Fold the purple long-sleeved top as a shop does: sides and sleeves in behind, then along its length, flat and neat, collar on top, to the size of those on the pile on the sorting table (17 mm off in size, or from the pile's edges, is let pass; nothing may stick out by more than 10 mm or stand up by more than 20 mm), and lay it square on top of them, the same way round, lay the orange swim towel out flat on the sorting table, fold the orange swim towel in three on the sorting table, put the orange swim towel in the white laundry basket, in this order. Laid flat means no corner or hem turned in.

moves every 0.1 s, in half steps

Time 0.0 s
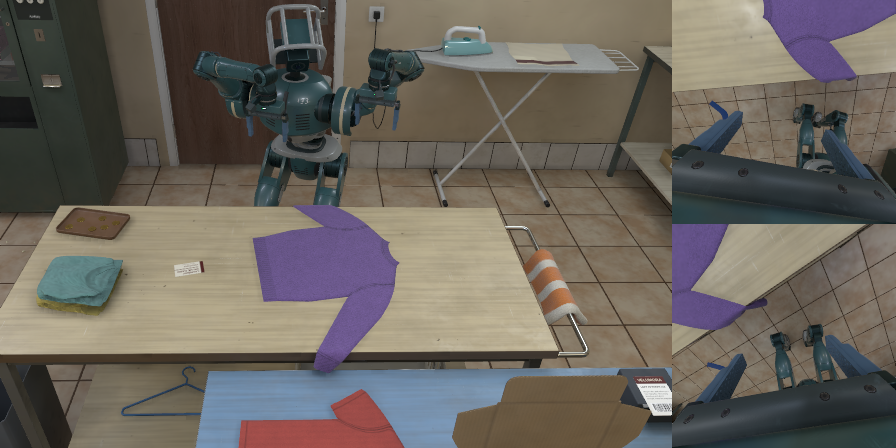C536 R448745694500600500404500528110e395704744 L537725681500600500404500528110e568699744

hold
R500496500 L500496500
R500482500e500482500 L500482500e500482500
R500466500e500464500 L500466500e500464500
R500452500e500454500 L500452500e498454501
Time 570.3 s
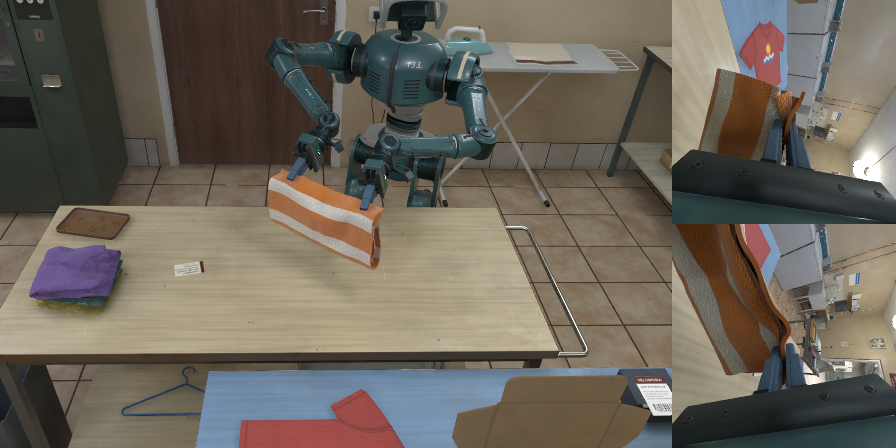C536 R473728601453541422477409466007e462676702 L525729567471540413477409466007e611713639

hold
hold
B497498502
B492494506
B486490511
B479486517
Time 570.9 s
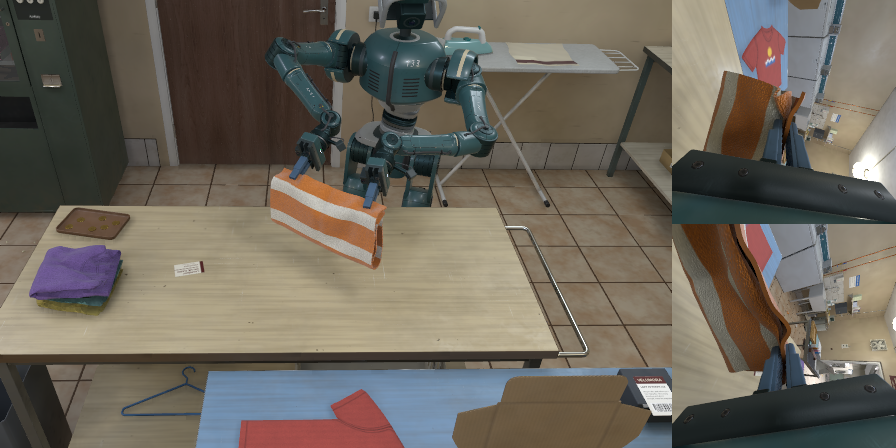C536 R475729604454541421478409465007e462676703 L528729571473540412478409466007e612713644

B473482521
B467477526
B462474530
B457470534
B453467536
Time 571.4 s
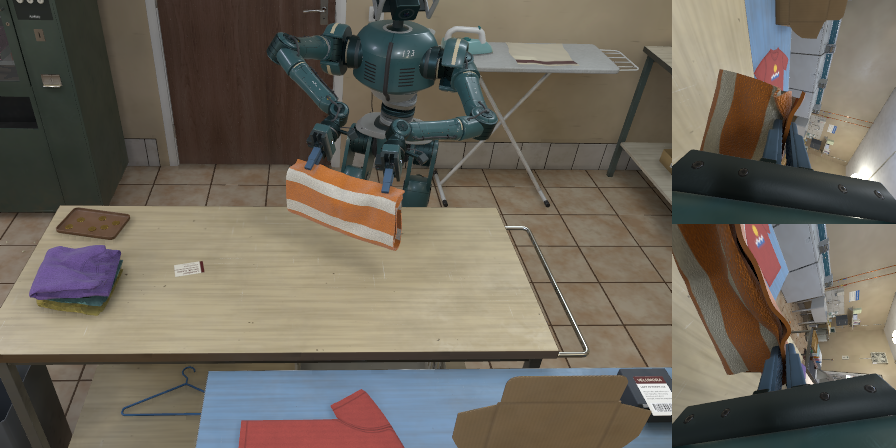C536 R486729618463541417482409463007e462676715 L542729591482540410482409463007e618713670

L501498502500498500500 B450465539
L498498501 B448463542
B445460544
B443458546
B442458547
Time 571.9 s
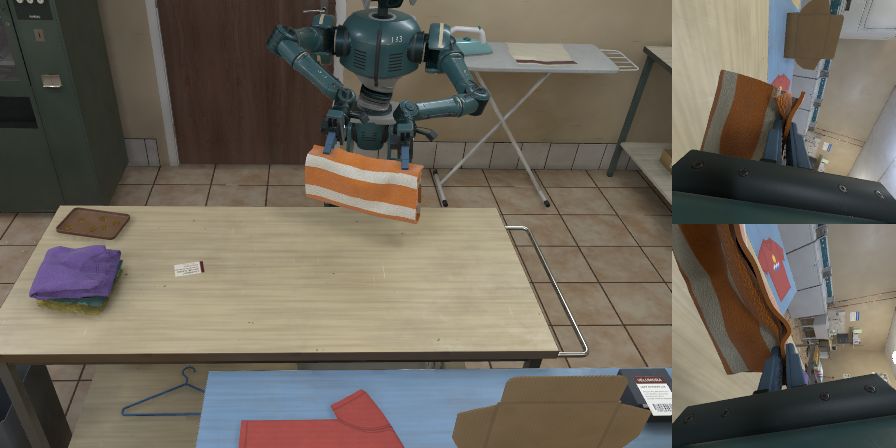C536 R499728641477541412488409461007e460676732 L558728623498540408488409461007e620713712

B442458547
B442458547
B443459546
B444461544
B447462542
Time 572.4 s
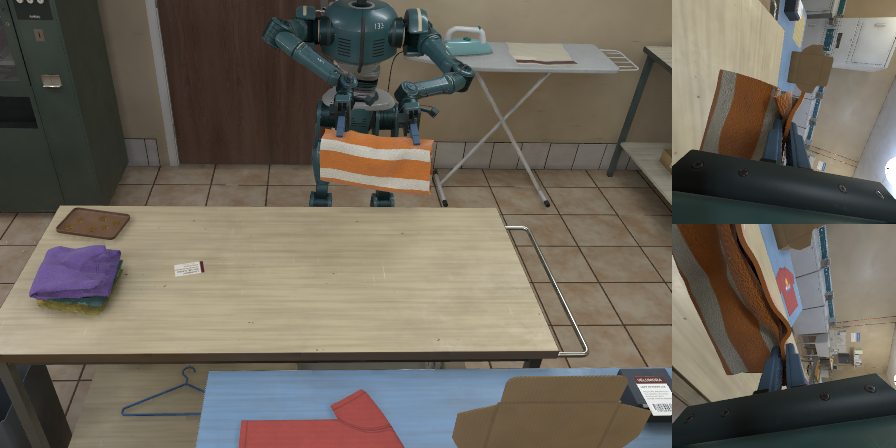C536 R508728668492541409495409459007e455676751 L570728660513539409494409460007e616713758

B450464540
B454467537
B457471533
B462474530
B467477526
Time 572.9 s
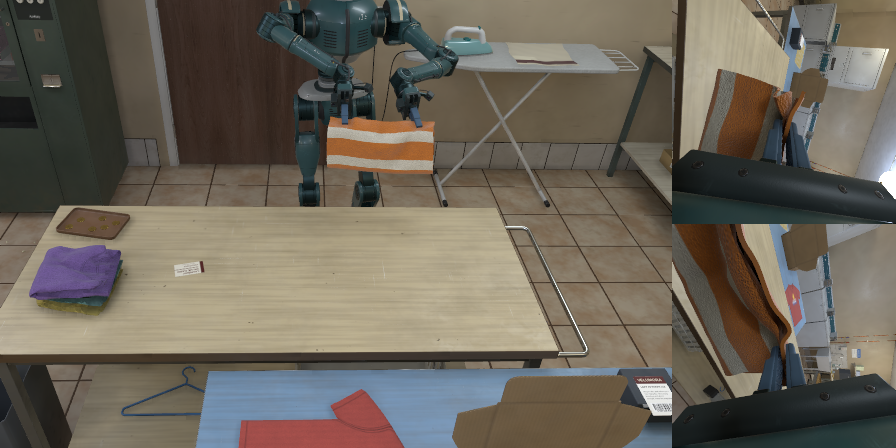C536 R512728688503541409500409459007e448676765 L574728688524539411500409459007e608713793

B473481522
B479486517
B485490512
B491494506
hold
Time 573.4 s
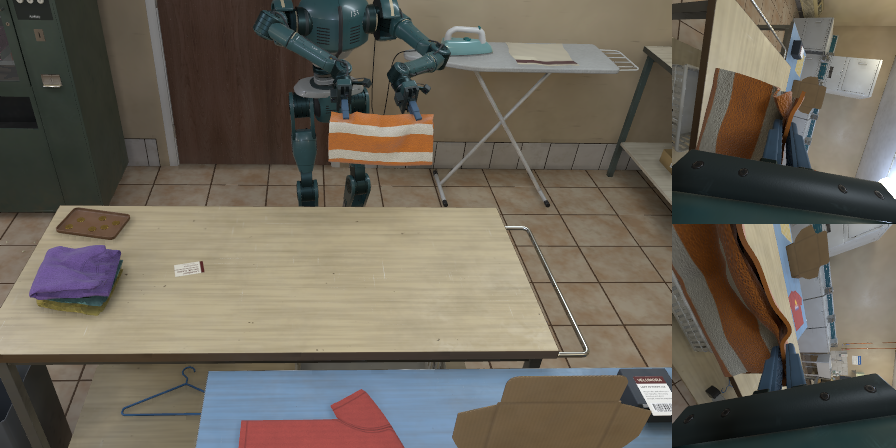C536 R513728696507541409502409459007e445676770 L575728699529539413501409459007e602713807

hold
hold
hold
hold
hold
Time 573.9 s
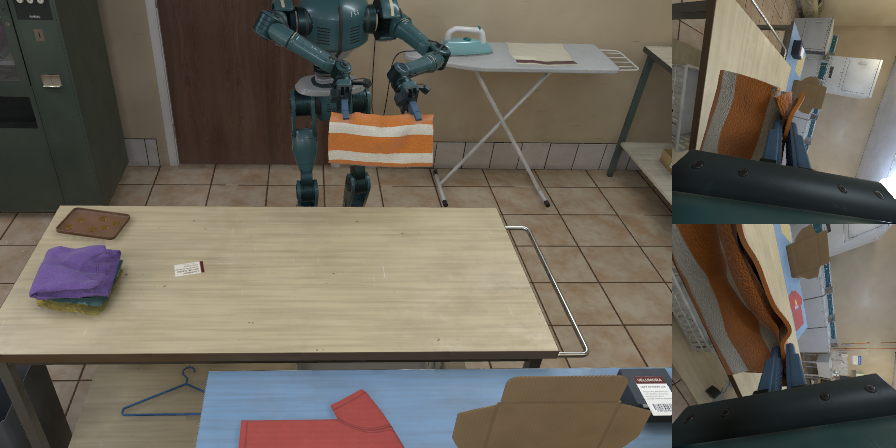C536 R513728696507541409502409459007e445676770 L575728699528540413501409459007e602713807

hold
hold
hold
hold
hold
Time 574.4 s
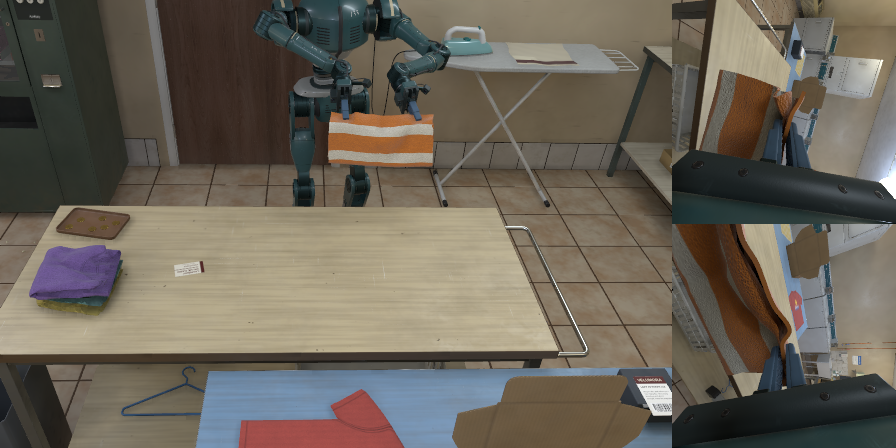C536 R513728696507541409502409459007e445676770 L575728699528540413502409459007e602713807

hold
hold
hold
hold
hold
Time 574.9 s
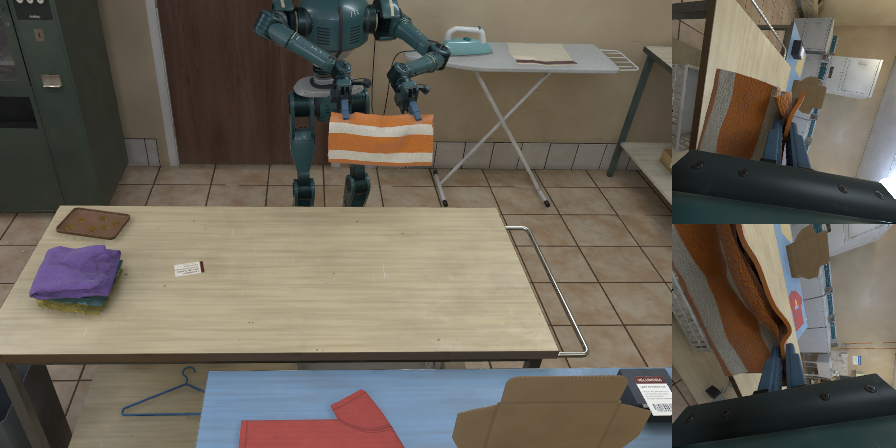C536 R513728696507541409502409459007e445676770 L575728699528540413502409459007e602713807

hold
hold
hold
hold
hold
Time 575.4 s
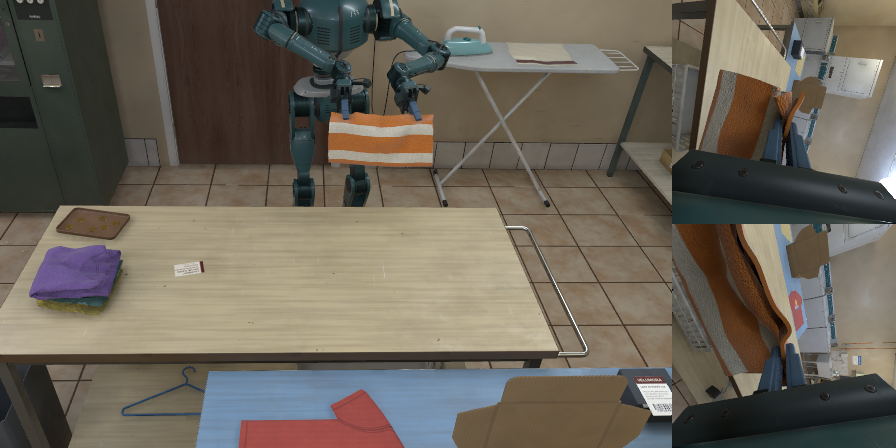C536 R513728696507541409502409459007e445676770 L575728699528540413502409459007e602713807

hold
hold
hold
hold
Re494514496
Re483534492
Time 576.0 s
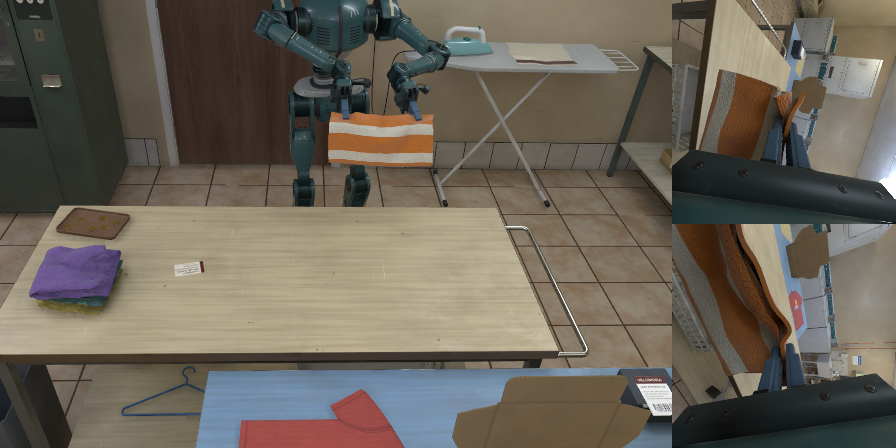C536 R513728696507541409502409459007e444677770 L575728699528540413502409459007e602713807

R500500500e475554489
Re474562490
Re479564492
Re480566496
Re486564498
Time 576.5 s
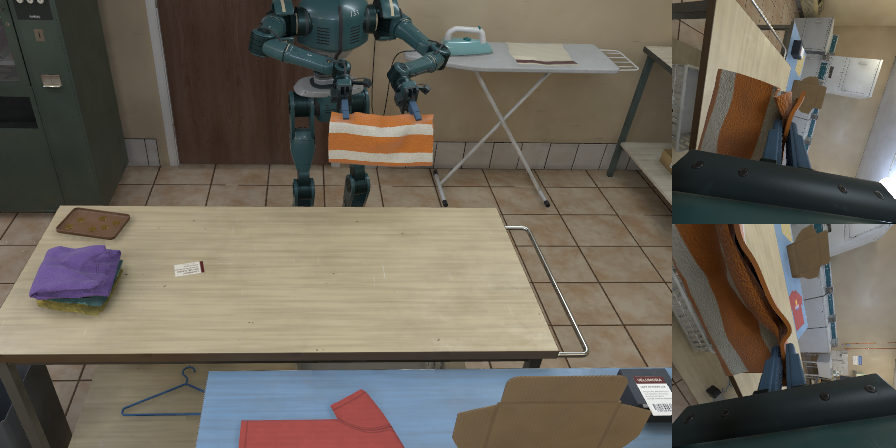C536 R513728696507541409502409459007e439692768 L575728699528540413502409459007e602713807

Re491566500 Le500500500
R500498500e493566503
Re498566505
Re503564507
R500500500e509564509
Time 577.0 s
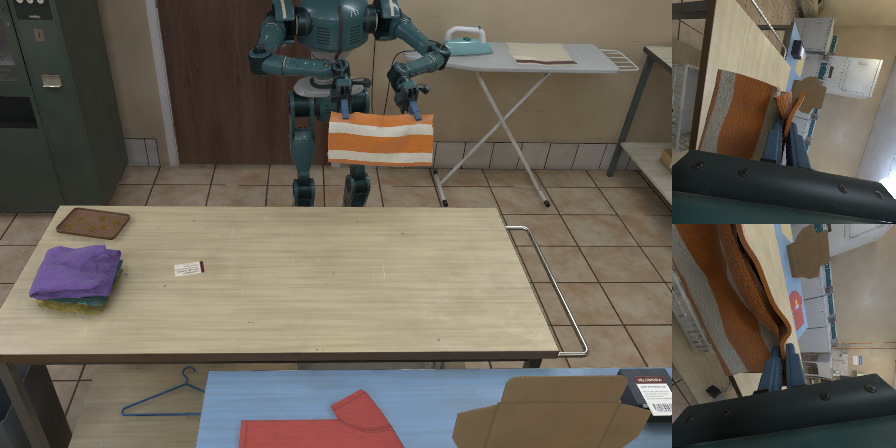C536 R513728696507541409502409459007e438709769 L575728699528540413502409459007e602713807

Re508544507
hold
R500500500
hold
hold
R500498500500500500500
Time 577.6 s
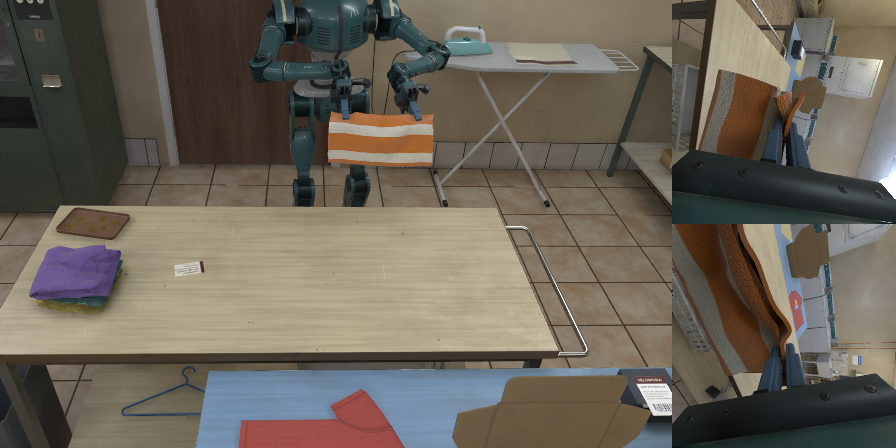C536 R513729696507541409502409459007e439715770 L575728699528540413502409459007e602713807

hold
R500500500 L500502500
R500506500e500506500 L500506500e500506500
R500514500e500512500 L500512500e500514500
R500520500e500520500 L500520500e500520500
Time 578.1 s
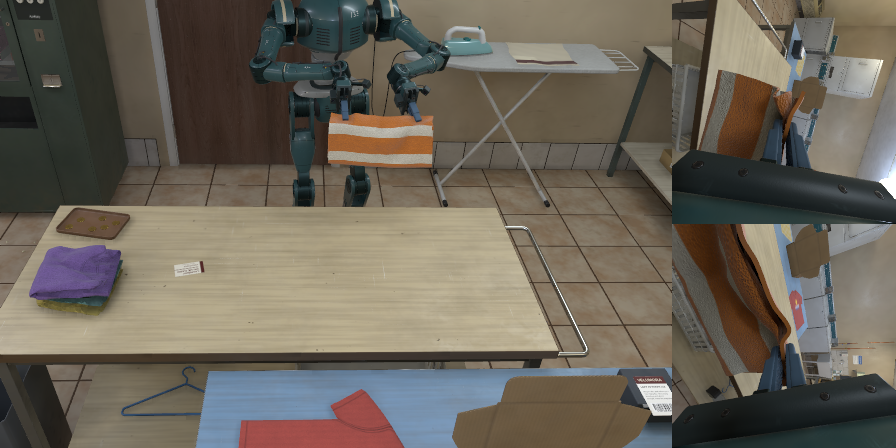C536 R513729696507541409502409459007e439716770 L575729699528540413502409459007e602714808

R500524500e500526500 L500526500e500526500
R500532500e500532500 L500532500e500534500
R500538500e500538500 L500538500e500538500
R500544500e500542500 L500544500e500542500
R500550500e500546500 L500550500e500546500
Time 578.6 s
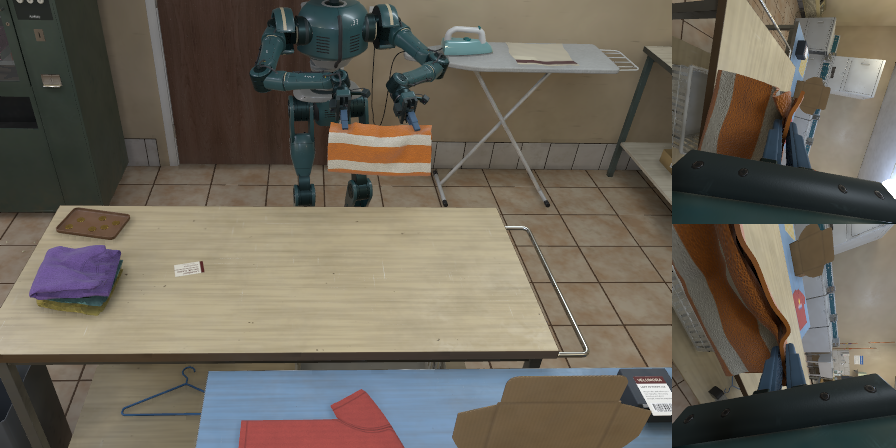C536 R513739696507541409502409459007e439725770 L575739698528540413502409459007e602723808

R500554500e500548500 L500552500e500550500
R500552500e500548500 L500552500e500550500
R500548500e500548500 L500548500e500548500
R500544500e500546500 L501544502e500546500
R500542500e500544500 L500542500e500544500
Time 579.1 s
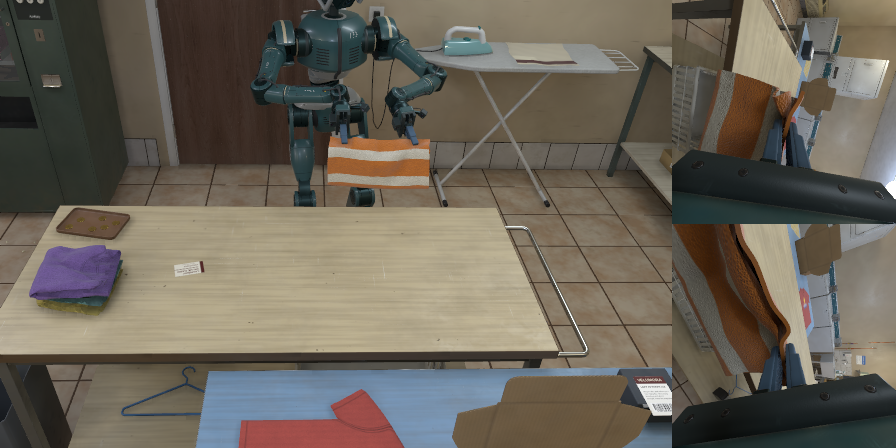C536 R513752696507541409502409459007e439738770 L575752699528540413502409459007e602736808

R500542500e500542500 L500542500e500544500
R500544500e500542500 L500544500e500544500
R500544500e500544500 L500544500e500544500
R500546500e500546500 L500546500e500544500
R500544500e500544500 L500544500e500544500
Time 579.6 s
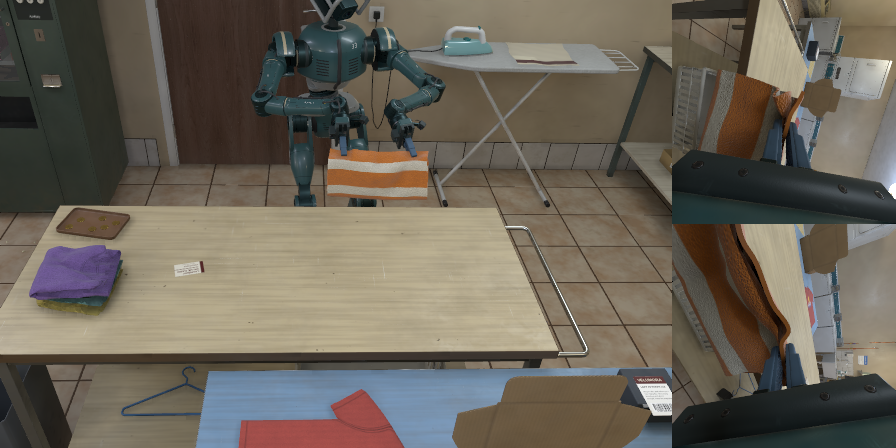C536 R513764696507541409502409459007e439750770 L575764699528540413502409459007e602748808

R500540500e500542500 L500540500e500542500
R500542500e500542500 L500542500e500542500
R501544502e500542500 L500542500e500544500
R500542500e500542500 L500542500e500544500
R500538500e500542500 L501540502e500542500
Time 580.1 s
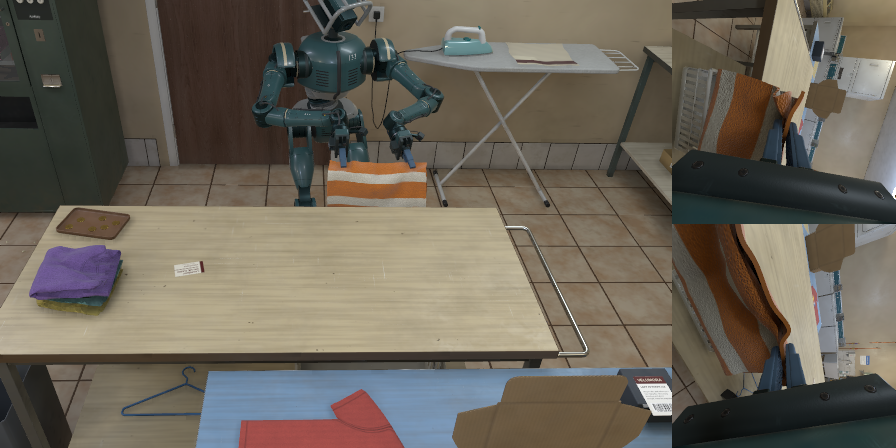C536 R513775696507541409502409459007e439761770 L575775698528540413502409459007e602759808

R500540500e500540500 L501540502e500540500
R500542500e498540501 L500540500e500540500
R500540500e498540501 L500542500e500540500
R498540501e498540501 L500542500e500540500
R498536501e500538500 L500536500e500538500
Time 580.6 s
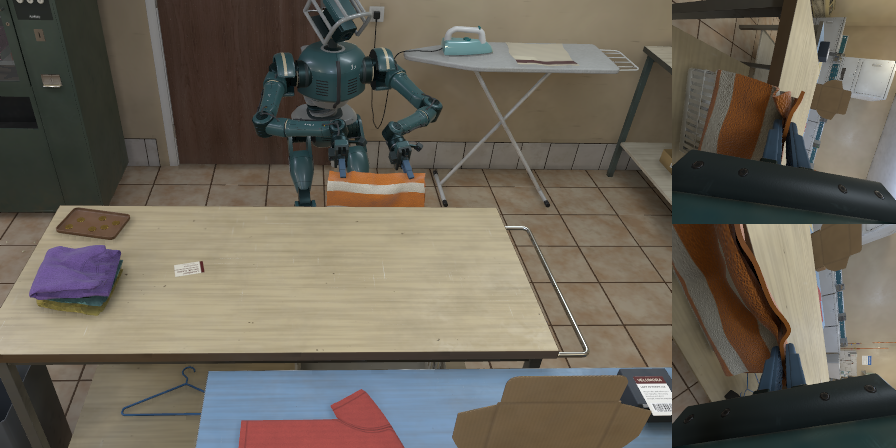C536 R513786696507541409502409459007e439772770 L575786699528540413501409459007e602770808

R500538500e500538500 L500536500e500538500
R500538500e500538500 L500538500e500538500
R500538500e500538500 L500540500e500538500
R500538500e500538500 L500538500e500538500
R500538500e500538500 L500538500e500538500
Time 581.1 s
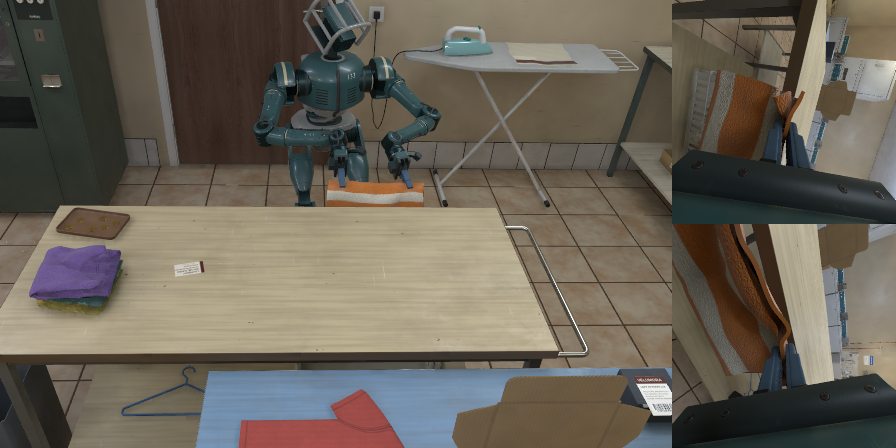C536 R513796696507541409502409459007e439782770 L575796699528540413501409459007e602780808

R500538500e500536500 L500536500e500538500
R500536500e500536500 L500536500e500538500
R500536500e499536498 L500536500e500538500
R500540500e500540500 L500540500e500542500
R500538500e500540500 L500538500e500540500
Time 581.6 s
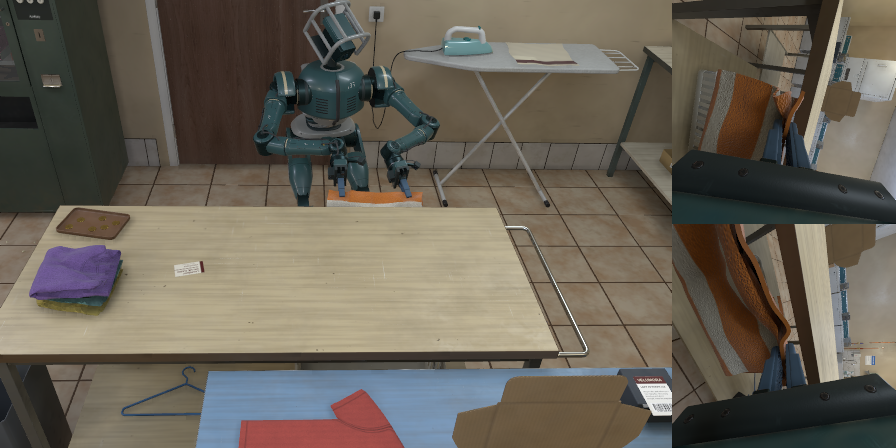C536 R513806696507541409502409459007e439792770 L575806698528540413502409459007e602790808

R500540500e500540500 L500540500e500540500
R500542500e500540500 L500542500e500540500
R500540500e500538500 L500540500e500540500
R500538500e500538500 L500540500e500540500
R500538500e500540500 L500538500e500540500
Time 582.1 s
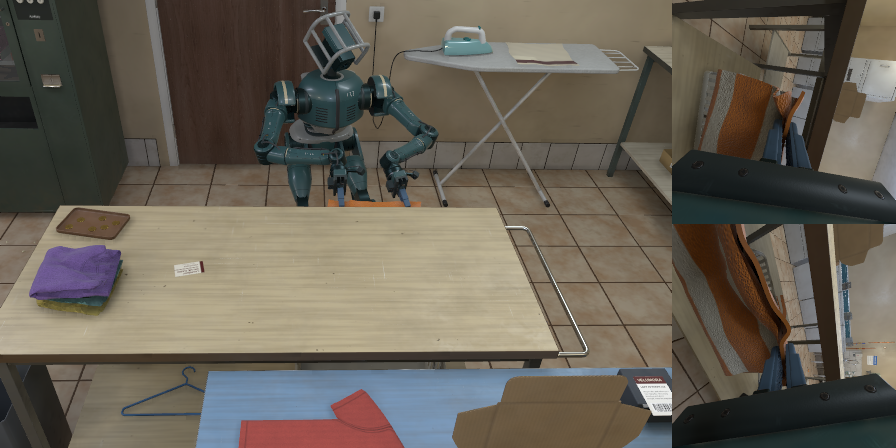C536 R513817696507541409502409459007e439802770 L575817698528540413502409459007e602800808

R500540500e500540500 L500540500e500540500
R500538500e500540500 L501538502e500538500
R500536500e500536500 L501536502e502536499
R501530502e499534498 L500530500e502536499
R500522500e499528498 L500522500e499530498
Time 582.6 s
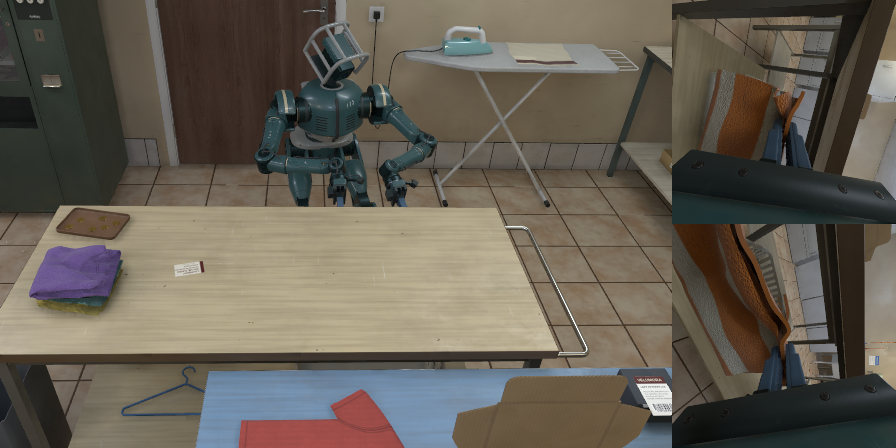C536 R513826696507541409502409459007e439812770 L575826699529540413502409459007e602810808

R500514500e500520500 L500514500e500520500
R500508500 L500508500
hold
R500502500
hold
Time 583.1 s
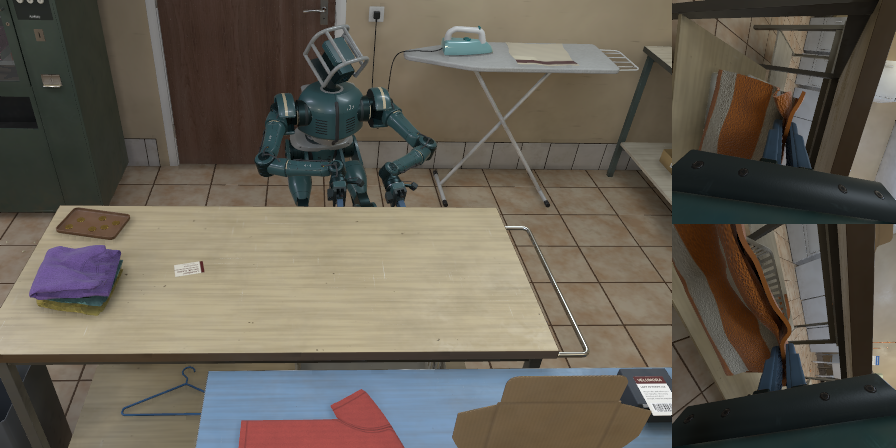C536 R513828696507541409502409459007e439815770 L575828699528540413502409459007e602813808

hold
L500500500
hold
L500502500
R500510500e499510498 L500510500e500510500
R500526500e499526498 L500526500e500526500
R500542500e500542500 L500542500e500542500
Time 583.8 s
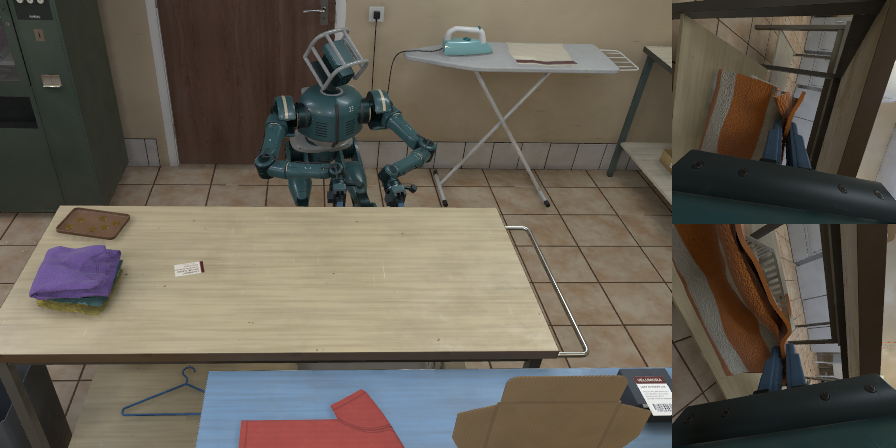C536 R513832696507541409502409459007e439817770 L575832698528540413502409459007e602815807

R500550500e498548501 L500550500e501548502
R500556500e498550501 L500556500e501550502
R500554500e498550501 L500554500e501550502
R500546500e500546500 L500546500e500548500
R500544500e500546500 L500544500e500546500
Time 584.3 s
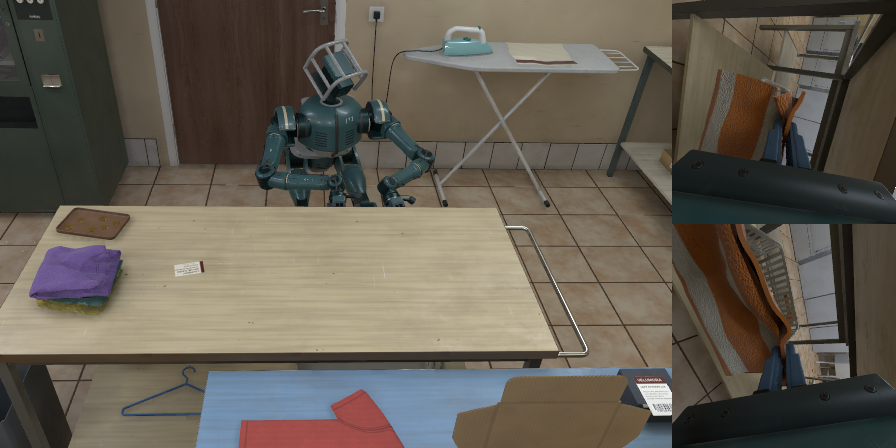C536 R513845696507541409502409459007e439830770 L575845699528540413502409459007e602828808

R500536500e500542500 L500538500e500542500
R500524500e499530498 L500524500e500530500
hold
hold
hold
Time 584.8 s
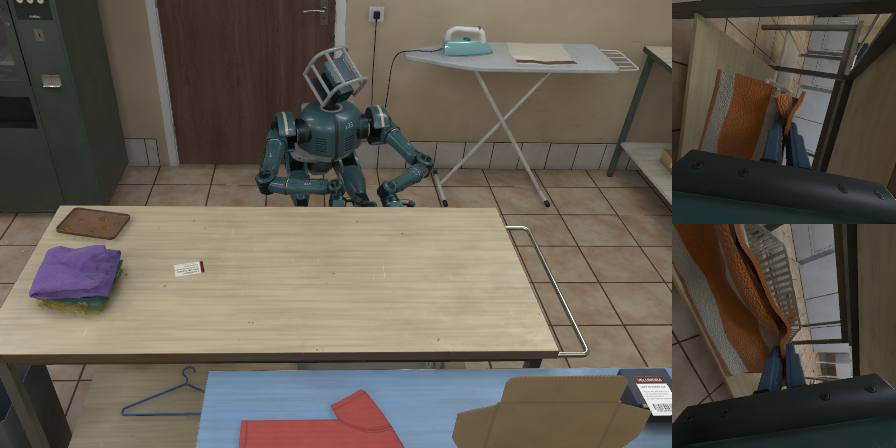C536 R513850696507541409502409459007e439836769 L575850698528539413501409459007e602834807

hold
hold
hold
B502500500
B507499500
B516497500
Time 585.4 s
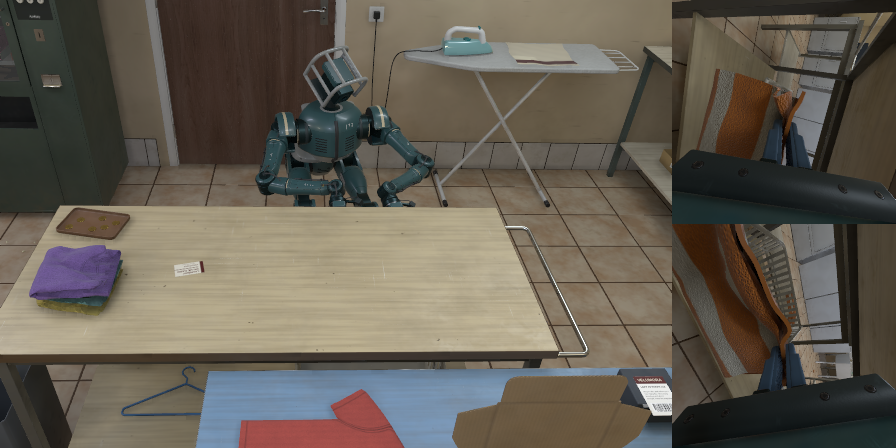C536 R513850694507541409502409459007e439836768 L575850697528539413502409459007e602834806

B525494500
B533493500
B541491500
B549490499
B555488499
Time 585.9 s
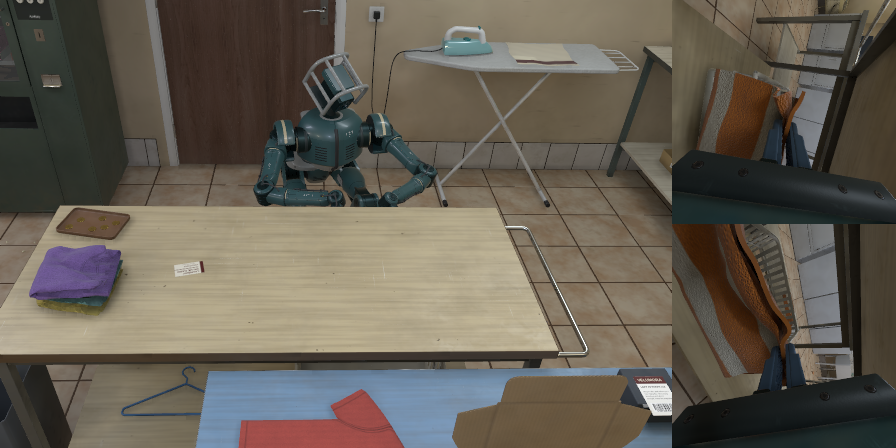C536 R513850676507541409502409459007e439836750 L575850679528540413501409459007e603834787

B559487500
L500500500 B564486500
B568486499
B570486499
B570485500
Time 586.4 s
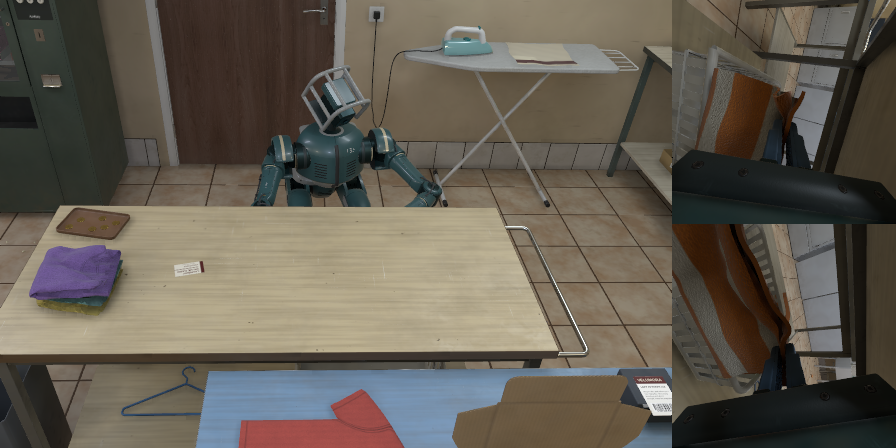C536 R513850641507541409502409459007e439836715 L575850644528540413501409459007e603834752

B570485500
B569485500
B567486499
B563487499
B559488500
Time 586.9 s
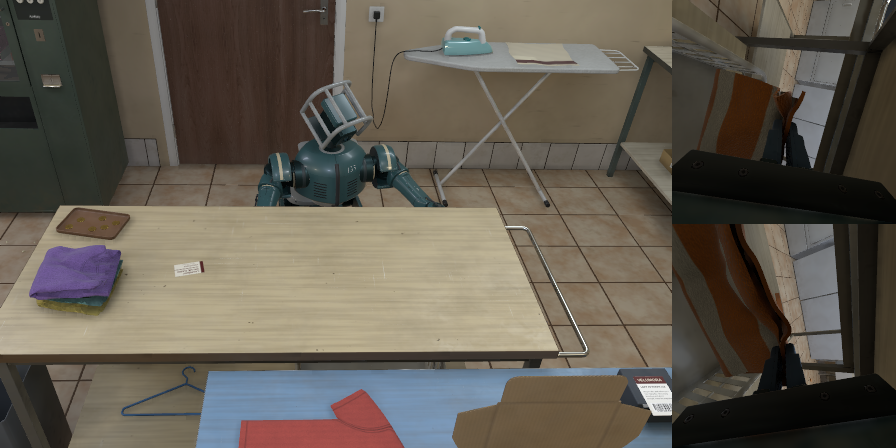C536 R514850601507541409502409459007e440836679 L575850604528540413501409459007e603834716

B553489500
B546490500
B539491499
B531493500
B523495500
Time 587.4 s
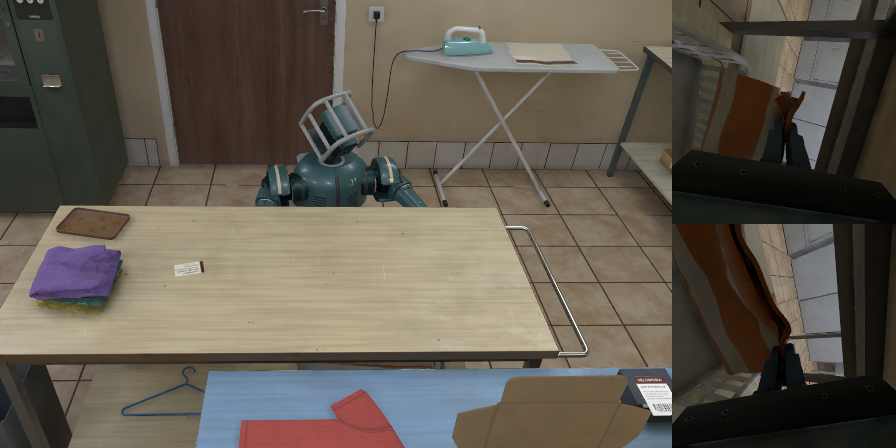C536 R514850581507541409501409459007e440836655 L575850583528540413501409459007e603834692

B514498500
hold
hold
hold
hold
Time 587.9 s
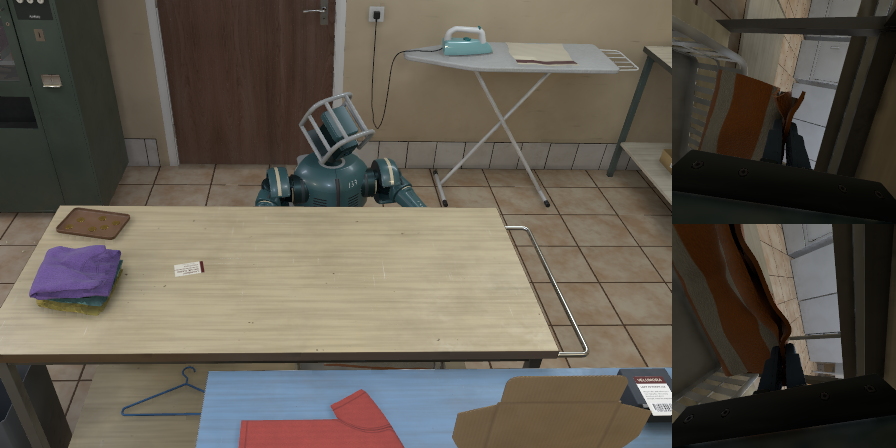C536 R514850577507541409501409459007e440836651 L576850580528540413501409459007e604834688

hold
hold
hold
hold
hold
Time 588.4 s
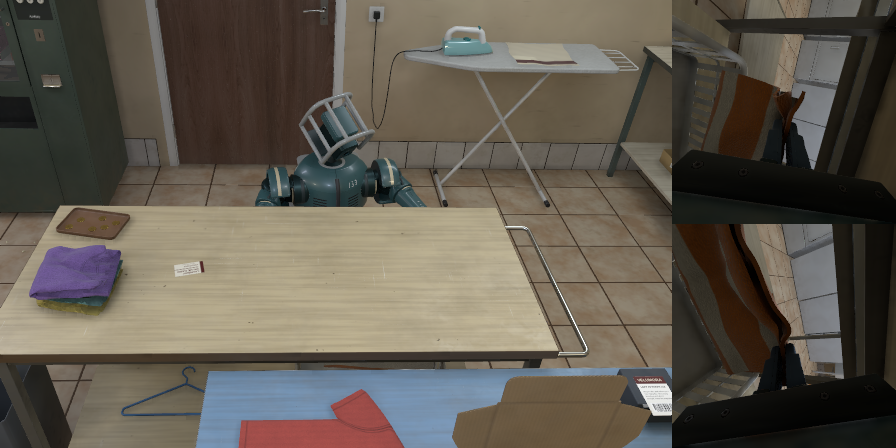C536 R514850577507541409501409459007e440836651 L576850580528540413501409459007e604834688

hold
hold
hold
hold
hold
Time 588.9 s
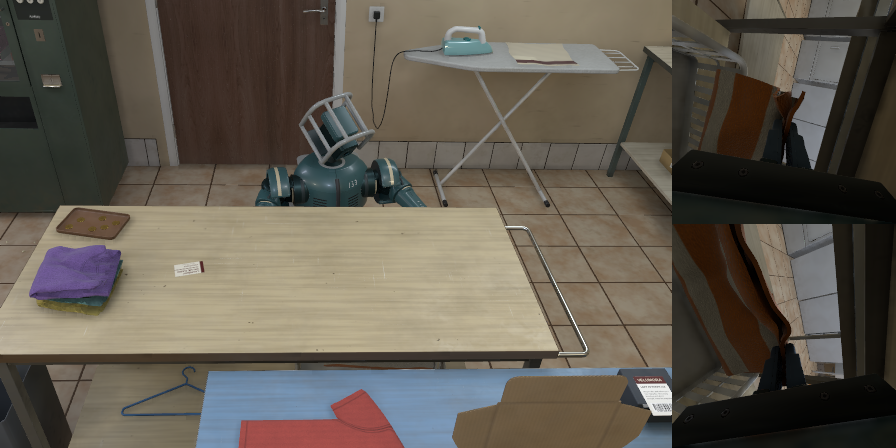C536 R514850577507541409501409459007e440836651 L576850580528540413501409459007e604834688

hold
hold
hold
hold
hold
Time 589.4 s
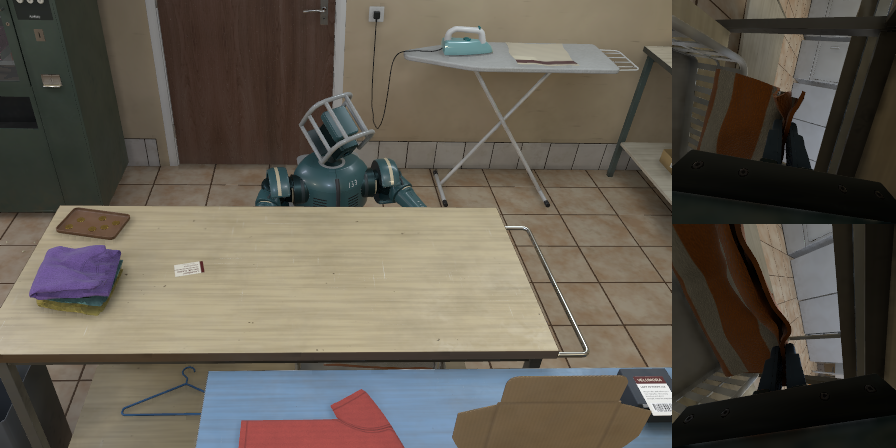C536 R514850577507541409501409459007e440836651 L576850580528540413501409459007e604834688

hold
hold
hold
hold
hold
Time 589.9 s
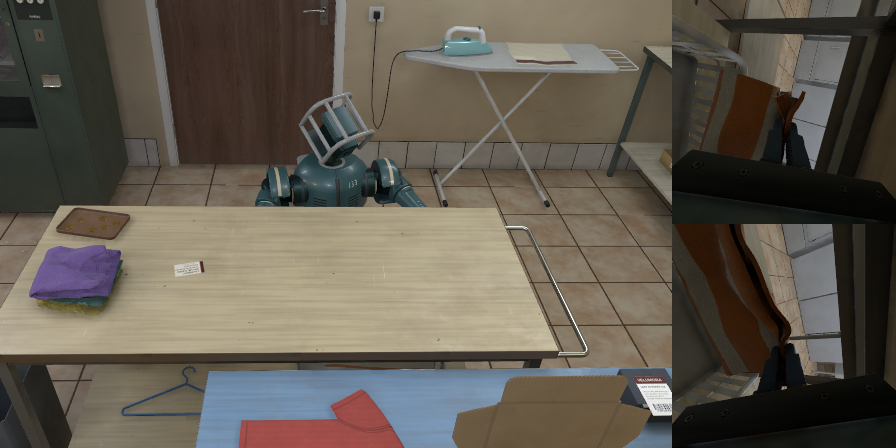C536 R514850577507541409501409459007e440836651 L576850580528540413501409459007e604834688

hold
hold
hold
hold
hold
hold
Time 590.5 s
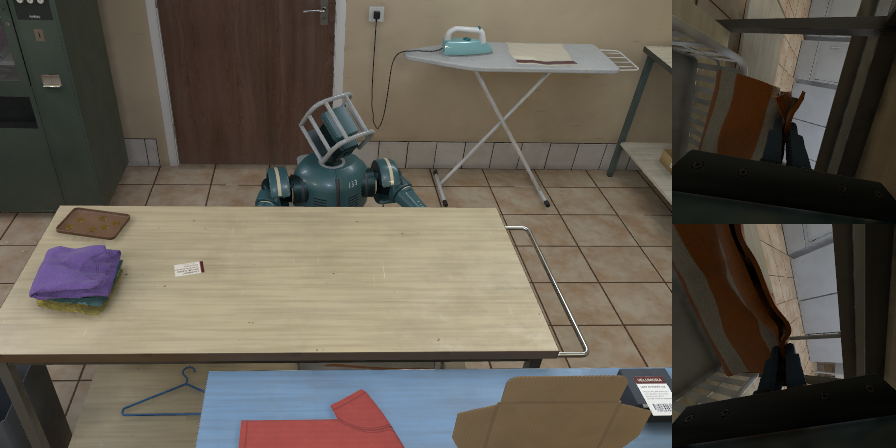C536 R514850577507541409501409459007e440836651 L576850580528540413501409459007e604834688

hold
hold
hold
hold
hold
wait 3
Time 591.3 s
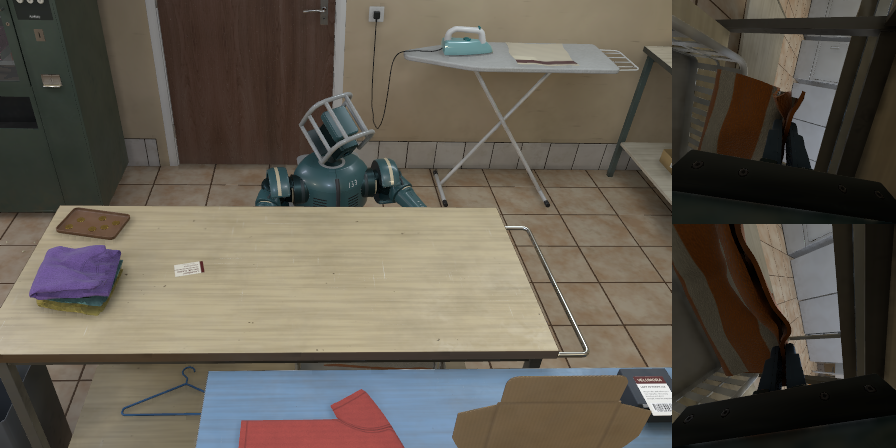C536 R514850577507541409501409459007e440836651 L576850580528540413501409459007e604834688

R501514497 L501514497
R504530494503500501500 L504530494503500501500
R507550490 L507550490504500500500e495506498
R508560490504500500500 L508560490504500500500e494504496
R508570490507498501500 L509568487505500502500e492506497
